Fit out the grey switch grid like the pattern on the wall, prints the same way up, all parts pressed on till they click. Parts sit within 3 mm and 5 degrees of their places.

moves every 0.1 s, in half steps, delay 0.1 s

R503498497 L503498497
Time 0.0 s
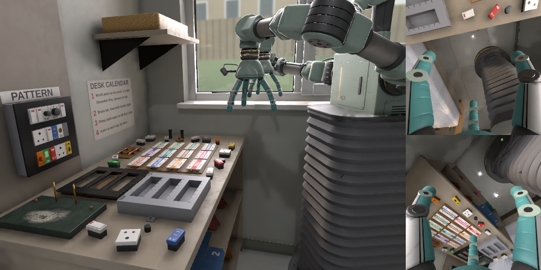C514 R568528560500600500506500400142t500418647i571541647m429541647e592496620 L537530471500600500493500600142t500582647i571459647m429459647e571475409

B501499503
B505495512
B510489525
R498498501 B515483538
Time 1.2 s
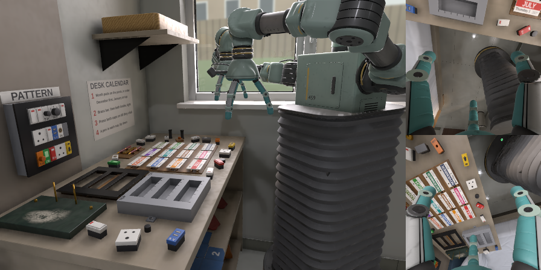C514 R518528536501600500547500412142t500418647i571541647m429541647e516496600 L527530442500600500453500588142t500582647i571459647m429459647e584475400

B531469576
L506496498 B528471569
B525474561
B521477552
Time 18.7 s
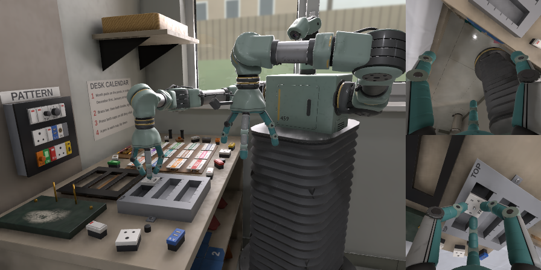C514 R454579451500600500596500473019t500482645i516509644m485508644e474527518 L528548421500600500429500571142t500582647i571459647m429459647e594494397

R504498501t500519490i478487485m522487485
Rt500503499i496498499m504497498
Rt500510496i487492493m513492492
Rt500490506i510507507m489507507
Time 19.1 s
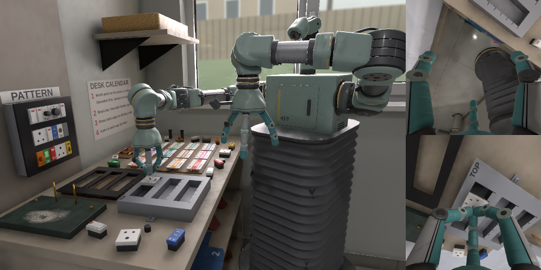C514 R454579451500600500596500473001t500490642i507503641m494503641e474527518 L528548421500600500429500571142t500582647i571459647m429459647e594494397

hold
Rt500491504
hold
Rt500499500
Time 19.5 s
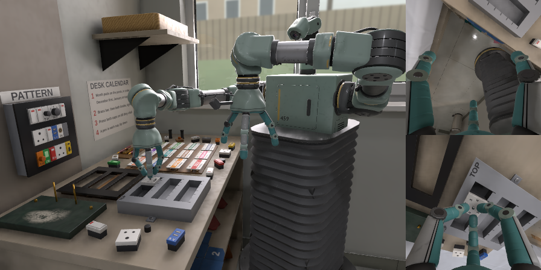C514 R454579451500600500596500473020t500481647i516509646m484509646e474527518 L528548421500600500429500571142t500582647i571459647m429459647e594494397

hold
R502502501
R502510501
R502520501
R502526501
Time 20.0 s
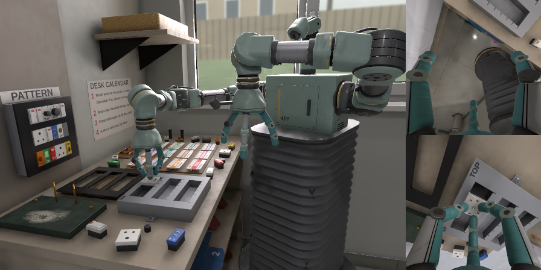C514 R454580451500600500596500473022t500481647i516510647m484509647e474528518 L528548421500600500429500571142t500582647i571459647m429459647e594494397

R502528499
R502530499
R502532501
R502532501
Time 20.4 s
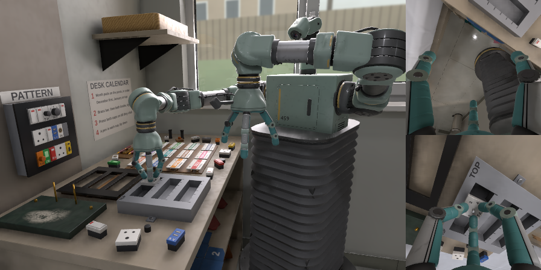C514 R454582451500600499596500473022t500481646i517509646m484509646e474530518 L529548422500600500429500571142t500582647i571459647m429459647e594494397

R502530501502500499500
hold
R502530501i499500500m501500500
Rt500506498i493496497m507496497
Rt500511495i486492493m514492493
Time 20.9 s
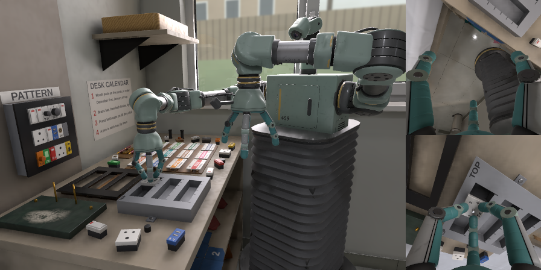C514 R454582451499600499596501472020t500482646i516509645m485509645e474530518 L529548421500600500429500571142t500582647i571459647m429459647e594494397

R504522501t500509497i489494495m511493495
R510504499t500502500i499499500m501499499
R509480504t500487504i512508504m488507504
R507450508t500484504i515510504m484509504
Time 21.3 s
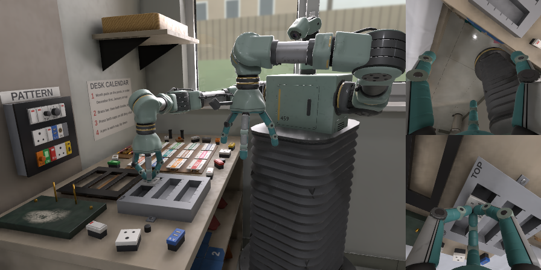C514 R454583450499600500596501473010t500486643i511506643m489506643e474530518 L528549421500600500429500571142t500582647i571459647m429459647e594494397

R501438525t500483504i515510504m485509504e494470514
R494442550t500492502i508505502m492505502e486476537
R486466587500502500500t500498501i503502501
R478484623500504500500t500501500
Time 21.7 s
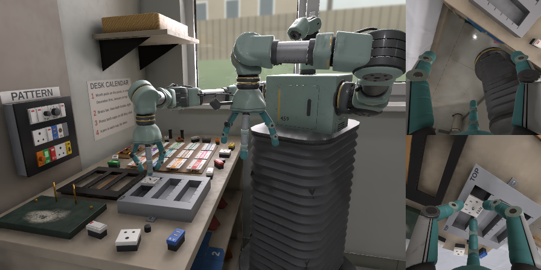C514 R453575456500600500596500472042t500471647i525514647m475514647e472526524 L529548421500600500429500571142t500582647i571459647m429459647e595494397

R470494653500506500500i499500500
R468496670499506498500
R467496679499506498500m500500499
R467496680500506500500
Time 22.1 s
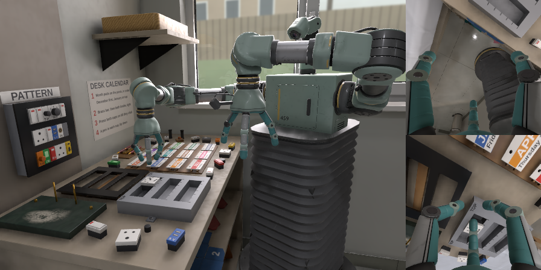C514 R448574480500600499595500469041t500472647i524514647m475514647e468527548 L528548421500600500429500571142t500582647i571459647m429459647e594494397

R468498682
R468498682502506499500
R468498682
R465498681502506499500
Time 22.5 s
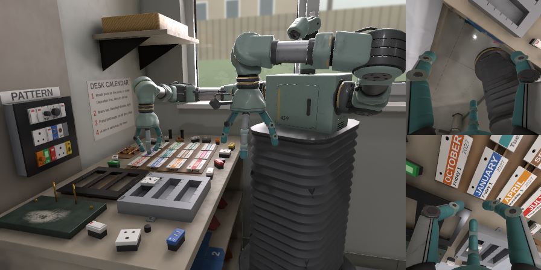C514 R442575509500600500594500467040t500472647i524514647m475514646e471526572 L528548421500600500429500571142t500582647i571459647m429459647e595494397

R465496681500506500500
R467496680
R468496682500506500500
R468496682
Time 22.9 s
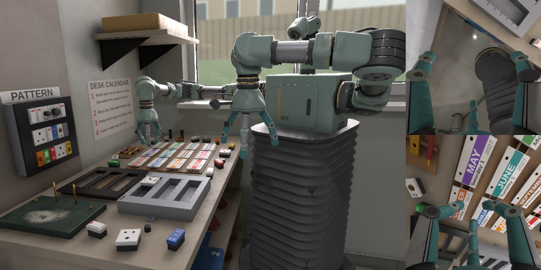C514 R437575536500600499593500464040t500472647i524514647m475514646e479526592 L528548421500600500429500571142t500582647i571459647m429459647e595494397

R466496683502506499500
R465496681
R465498681502506501500
R467498680501506502500
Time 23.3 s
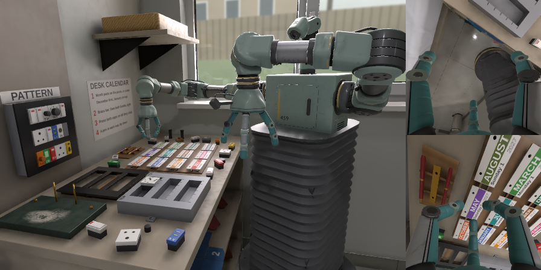C514 R431575564501600500592499462040t500472647i524514647m475514646e488525605 L528548421500600500429500571142t500582647i571459647m429459647e595494397

R467500679501506502500
R470500674500506500500
R473514656
R479534627
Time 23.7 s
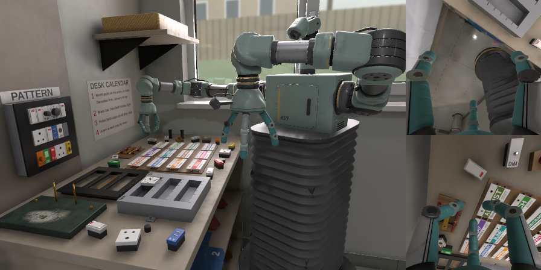C514 R425575591501600499591499459040t500472647i524514647m475514646e493525611 L528548421500600500429500571142t500582647i571459647m429459647e595494397

R487546589502502501500
R492546552
R497532526
hold
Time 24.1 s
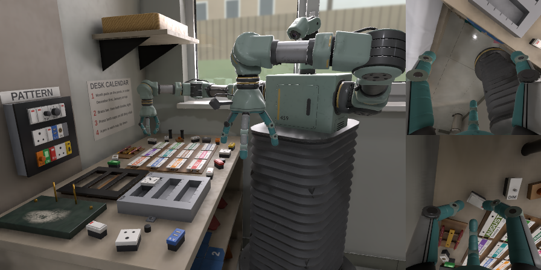C514 R423583603500600500591500458040t500472647i524514647m475514646e493525612 L528548421500600500429500571142t500582647i571459647m429459647e595494397

hold
hold
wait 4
R503496497
hold
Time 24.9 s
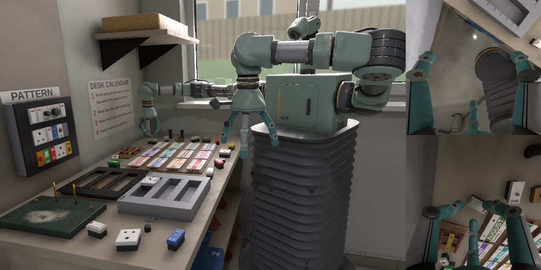C514 R423584603500600500591500458040t500472647i524514647m475514646e493525612 L528548421500600500429500571142t500582647i571459647m429459647e595494397

hold
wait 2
R503504503500502500500
R504512507
R504524507500504500500
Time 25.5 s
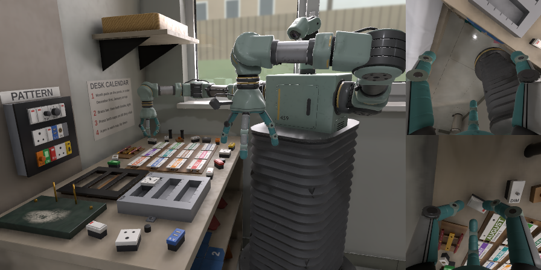C514 R423584603500600500590500457040t500472647i524514647m475514646e493525612 L528548421500600500429500571142t500582647i571459647m429459647e595494397

R504530505
R503528503
R502522501
hold
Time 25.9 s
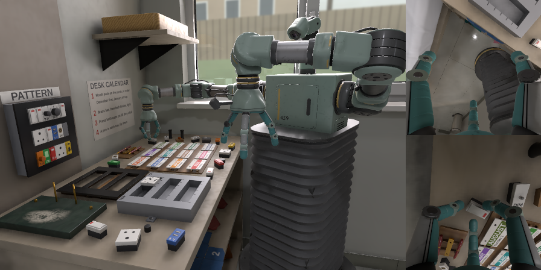C514 R423589604500600500590500456040t500472647i524514647m475514646e494526612 L528548421500600500429500571142t500582647i571459647m429459647e595494397

hold
hold
Rt500505500i496497500m503498501
Rt500506500
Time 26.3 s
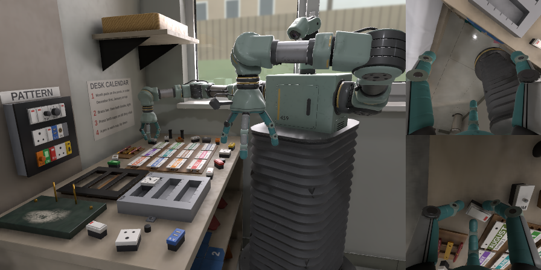C514 R423590604500600500590500456040t500472647i524514647m475514646e493526612 L528548421500600500429500571142t500582647i571459647m429459647e595494397

Rt500506500i495497500m504498500
Rt500506500i495497500m505497500
Rt500506500i495497500m505497500
Rt500506500i495497500m505497500
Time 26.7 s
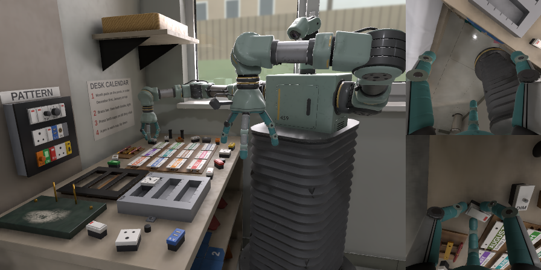C514 R423590604500600500590500456027t500480647i518511647m480511647e493526612 L528548421500600500429500571142t500582647i571459647m429459647e595494397

Rt500502499i497498499m503498499
Rt500505497i493496496m507496496
Rt500508496i489494494m511494494
Rt500509496i488494494m512494494
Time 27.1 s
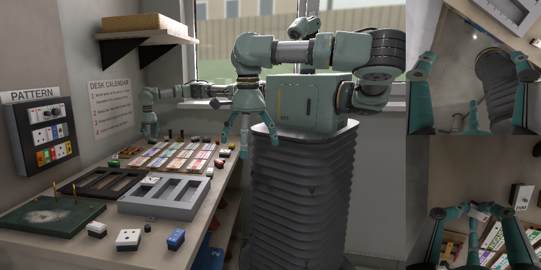C514 R423590604500600500590500456024t500482647i517509647m481510647e493526612 L528548421500600500429500571142t500582647i571459647m429459647e595494397

hold
hold
R504482499
R505462494500496500500
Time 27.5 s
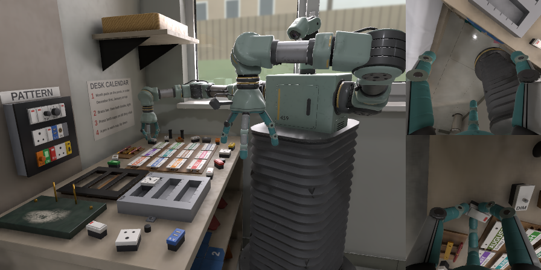C514 R423590604500600500590500456023t500482646i517509647m482510646e493526612 L528548421500600500429500571142t500582647i571459647m429459647e595494397

R510428478498486501500
R516402454498474501500
R527404413501452502500
R539426376501432502500
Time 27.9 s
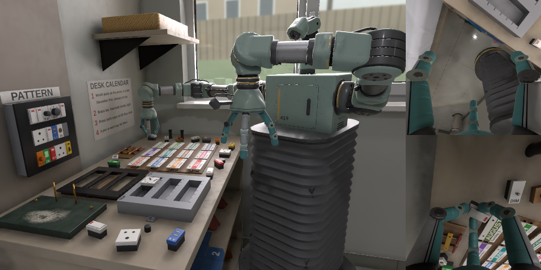C514 R424580600500600499593500463023t500482646i517509647m482510646e494525613 L528548421500600500429500571142t500582647i571459647m429459647e595494397

R546456345501412502500
R554478328500402500500
R555490319500396500500
R559496316499396498500
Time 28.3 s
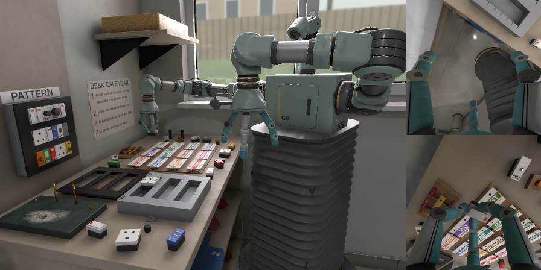C514 R431573577499600500600501508023t500482646i517509647m482510646e492524610 L528548421500600500429500571142t500582647i571459647m429459647e595494397

R558496314499394498500e447506432
R558496314499394498500e441504419 Le496498501
R558496314500394500500e435502406
R558498314500394500500e436500394 Le497500503
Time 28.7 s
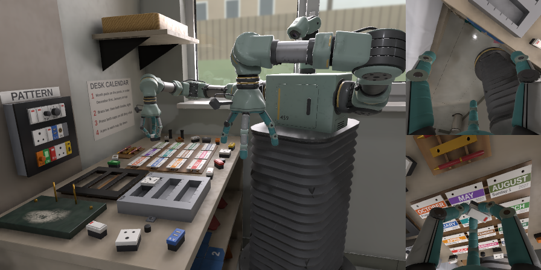C514 R439573548500600500580500560023t500482646i517509647m482510646e484525599 L528548421500600500429500571142t500582647i571459647m429459647e594494397

R558496314500394500500
R558496314500394500500
R558494314500394500500
R558496314498394501500
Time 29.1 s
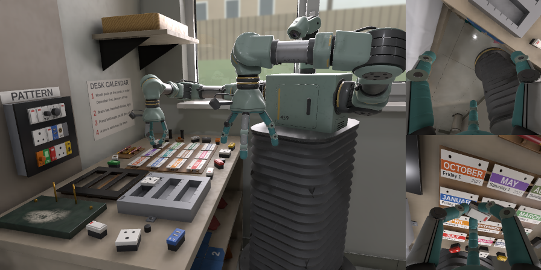C514 R447573520500600501535500594023t500482646i517509647m482510646e474525581 L528548421500600500429500571142t500582647i571459647m429459647e595493397

R558496314498394501500
R558496314498396501500
R558496314500396500500
R556496313500396500500
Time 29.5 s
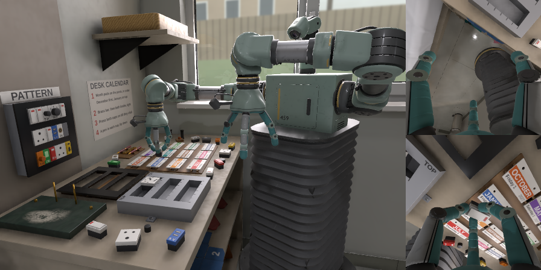C514 R456573491500600500479500598023t500482646i517509647m482510646e469523556 L528548421500600500429500571142t500582647i571459647m429459647e595493397

R556496313500394500500
R556496315498394501500
R557496319498396501500
R556498327498400501500
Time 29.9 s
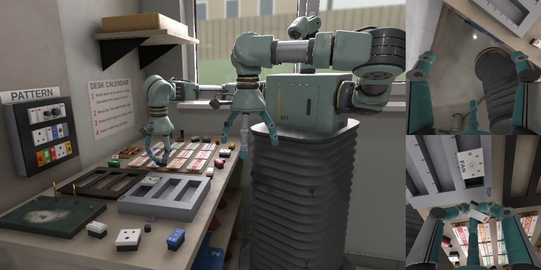C514 R464573462500600501430500572023t500482646i517509647m482510646e471519528 L528548421500600500429500571142t500582647i571459647m429459647e594493397

R548504352498416501500
R537512385498434501500
R524522426498456501500
R513526461
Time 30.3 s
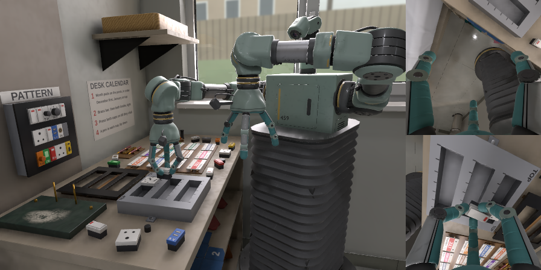C514 R471574439500600500406500535023t500482646i517509647m482510646e478518508 L528548421500600500429500571142t500582647i571459647m429459647e594493397

R506520486
R503510497500496500500
hold
hold
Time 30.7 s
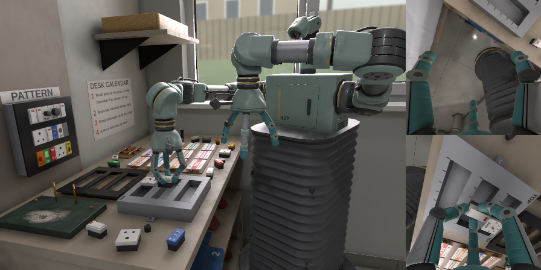C514 R472578436500600500404500528023t500482646i517509647m482510646e479519506 L528548421500600500429500571142t500582647i571459647m429459647e595493397

R502498501
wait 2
Ri488495494m511495495
R501498504
hold
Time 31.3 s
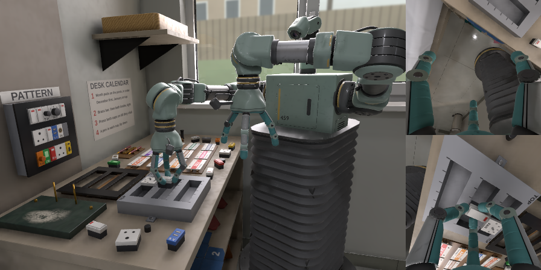C514 R472578436500600500404500528022t500482646i516509646m482510646e479519506 L528548421500600500429500571142t500582647i571459647m429459647e595493397

R501498504
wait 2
R502500501
R502502501500498500500
R502508501
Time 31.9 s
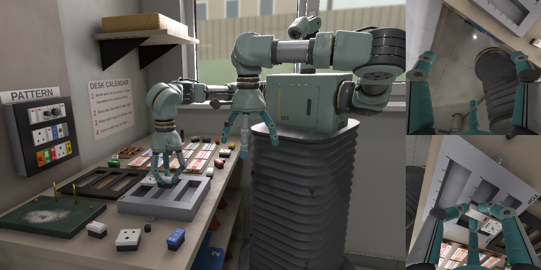C514 R472578436500600500404500528022t500482646i516510646m482510646e479520506 L528548421500600500429500571142t500582647i571459647m429459647e595493397

R502514501
R502518501e502526493
R502518501e503522495
R502512501e503520495
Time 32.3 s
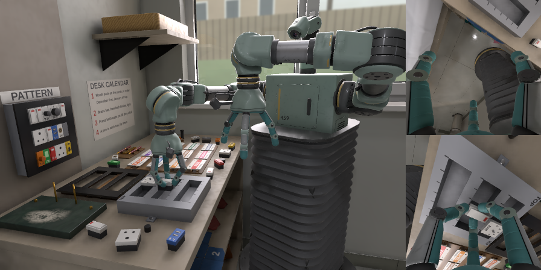C514 R472581436501600500404500527022t500482646i516510646m482510646e479522506 L528548421500600500429500571142t500582647i571459647m429459647e595493397

hold
hold
R502500501
hold
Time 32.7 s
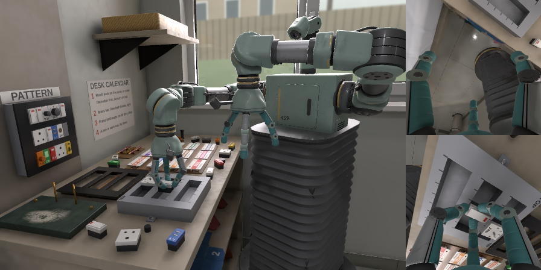C514 R472582436500600500404500527022t500482646i516510646m482510646e479523506 L528548421500600500429500571142t500582647i571459647m429459647e595493397

hold
Rt500504499i494498498m506498498
Rt500501500i500500501m501500500
Rt500498500i501501500m499501500
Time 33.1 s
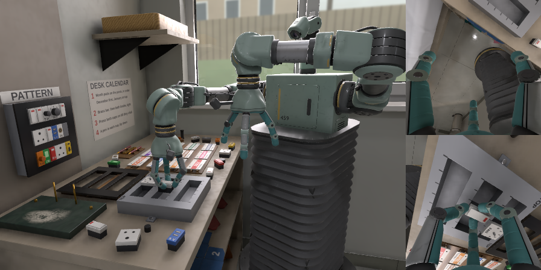C514 R472582436500600500404500527024t500482647i517510647m481511647e479523506 L528548421500600500429500571142t500582647i571459647m429459647e595493397

Rt500497500i502501500m498501500
Rt500496499i503502499m497502499
Rm497502500
Rt500497500
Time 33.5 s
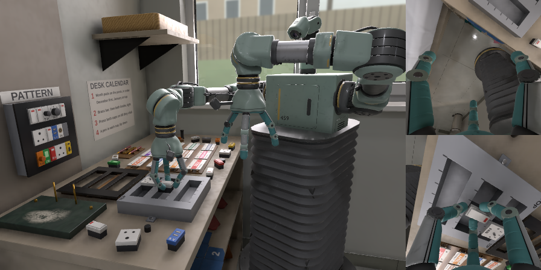C514 R472582436500600500404500527031t500478646i520512646m478512646e479523506 L528548421500600500429500571142t500582647i571459647m429459647e595493397

Rt500497500i502501500m500500501
R502490501m501500500
R502476501t500499500
R502466501t500504500i497498500m505497499
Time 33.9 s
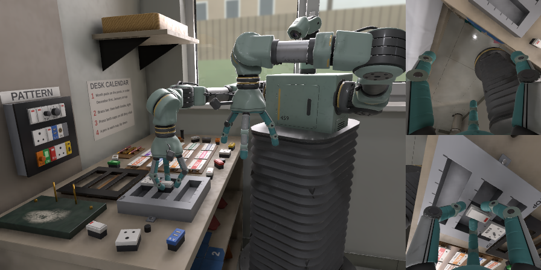C514 R472581436500600500404500527034t500475646i521512646m478513647e479523506 L528548421500600500429500571142t500582647i571459647m429459647e595493397

R502462501m504497500
R499468502t500504500i496498500m504498500
R493480506t500504500i496498500m504498500
R490490507t500504500i496498500m504498500
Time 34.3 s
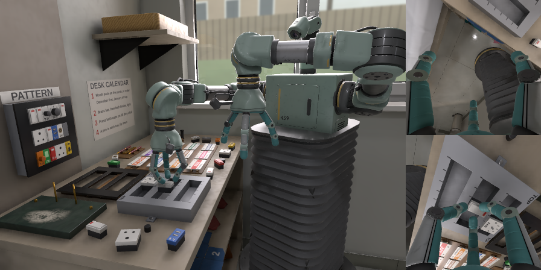C514 R471576436500600500404500527024t500480646i517510646m483510647e479519506 L528548421500600500429500571142t500582647i571459647m429459647e595493397

R486494510t500504500i496498500m504498500
R488496508t500504500i496498500m504498500
R492496507t500504500i496498500m504498500
Rt500504500i496497500m504497500
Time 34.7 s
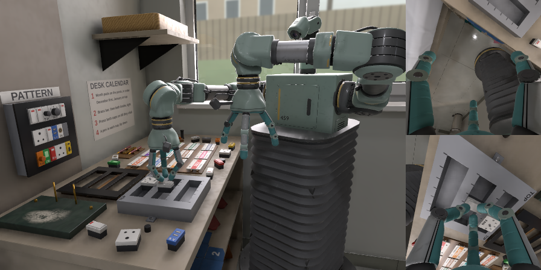C514 R469576437501600500404500527014t500486646i513508646m487508647e479519507 L528548421500600500429500571142t500582647i571459647m429459647e595493397

Rt500504500i496497500m504497500
Rt500504500i496497500m504497500
Rt500504500i496498500m505498500
Rt500504500i496498500m505498500
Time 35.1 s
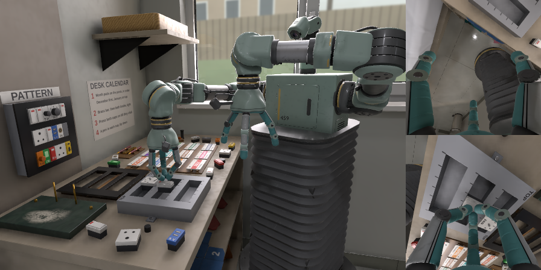C514 R469576437500600500404500527003t500490646i508505647m492504647e479519507 L528548421500600500429500571142t500582647i571459647m429459647e595493397

Rt500504500i496497500m505498500
Rt500505500i496498499
Rt500504498i494497497m506496496
Rt500505498i493496497m507495496
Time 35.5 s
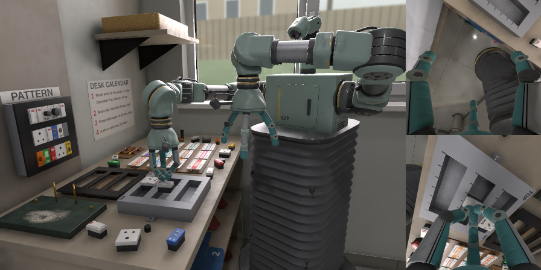C514 R469576437500600500404500527000t500493647i507504648m494504648e479519507 L528548421500600500429500571142t500582647i571459647m429459647e595493397

R502504501m507495496
R502514501t500505498i493496497
R502526501
R502534501
R503538503
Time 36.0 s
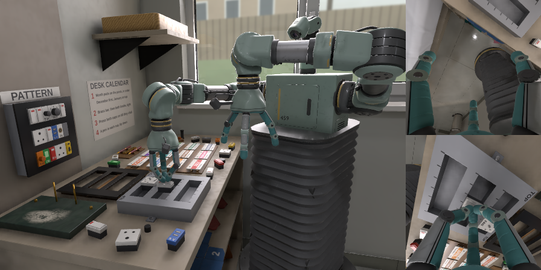C514 R469578437500600500404500527000t500493647i506503648m494503648e478521507 L528548421500600500429500571142t500582647i571459647m429459647e595493397

R503542503
R503540503
R501534502t500520488i476486481m525486481
Rt500533474i462478459m539478459
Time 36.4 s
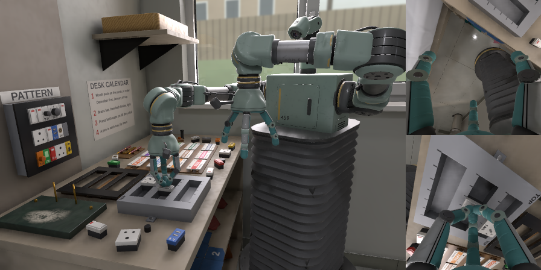C514 R469581437500600499404500527000t500493647i506503647m494503647e478522507 L529548422500600500429500571142t500582647i571459647m429459647e594493397

R501530502502500499500t500539464i457475443m544475442
Rt500538465i457476444m544475444
Ri458476445
R501528504t500537467m543475445
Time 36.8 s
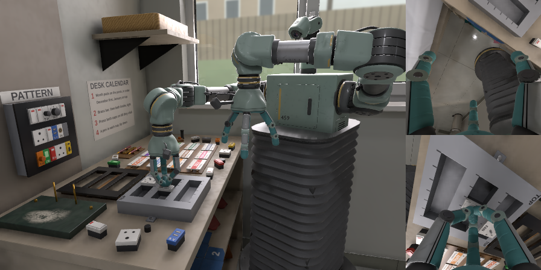C514 R469581437500600499404500527000t500495646i505503646m495503646e478523507 L529548421500600500429500571142t500582647i571459647m429459647e594494397

R501522504i458475446
R501512504
R501488504t500534471i460477453m541477452
R501456504t500519486i475485477m526485477
R501434504t500499498i498499496m503499496
R503428503t500492501i507504501m493504501
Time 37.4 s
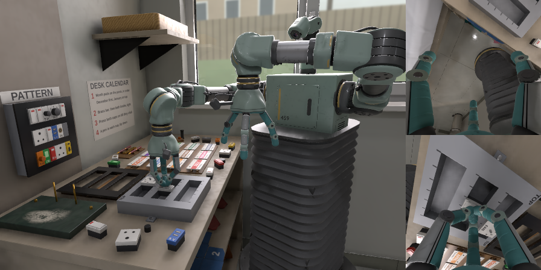C514 R469579437500600500404500527000t500494646i505503646m495503646e479520507 L528549421500600500429500571142t500582647i571459647m429459647e594494397

R506448505t500493501m493504501
R505472503i505503501
hold
Rm499501500
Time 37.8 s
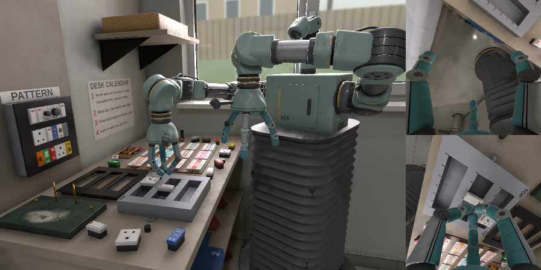C514 R469572437500600500404500527011t500486647i511506647m488506647e479516507 L529548421500600500429500571142t500582647i571459647m429459647e595493397

hold
hold
hold
B502504500
B507516501
